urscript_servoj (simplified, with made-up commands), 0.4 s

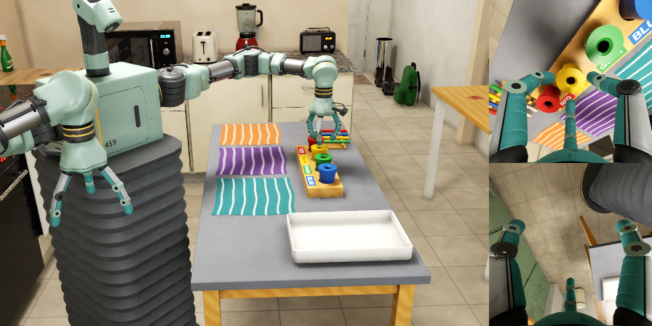R joints 102 56 -74 131 -116 133 120, 342 -248 252, 0 0 -100, 0 100 0, 142, tips 0 -82 147, 71 41 147, -71 41 147. L joints 79 96 -79 87 -124 109 -111, 309 653 119, 0 0 -100, 39 -92 0, 57, tips 0 37 146, 32 -18 146, -31 -18 146. Torso joints 387. Base. Camera 1195 -689 739, -62 67 -41, 74 67 -3
right: servoj([1.7795, 0.9816, -1.2848, 2.2876, -2.0214, 2.3143, 2.0964])
right: rq_move(0)
right: set_thumb([0.000, -0.082, 0.147])
right: set_index([0.071, 0.041, 0.147])
right: set_middle([-0.071, 0.041, 0.147])
left: servoj([1.3756, 1.6670, -1.3813, 1.5232, -2.1630, 1.9033, -1.9287])
left: rq_move(153)
left: set_thumb([0.000, 0.037, 0.146])
left: set_index([0.032, -0.018, 0.146])
left: set_middle([-0.031, -0.018, 0.146])
set_torso([0.387])
set_base([0.000, 0.000, 0.0000])

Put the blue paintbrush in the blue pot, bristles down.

left: servoj([1.3873, 1.6353, -1.3277, 1.4763, -2.2267, 1.9974, -1.7253])
left: rq_move(148)
left: set_thumb([0.000, 0.038, 0.147])
left: set_index([0.033, -0.019, 0.147])
left: set_middle([-0.033, -0.019, 0.147])
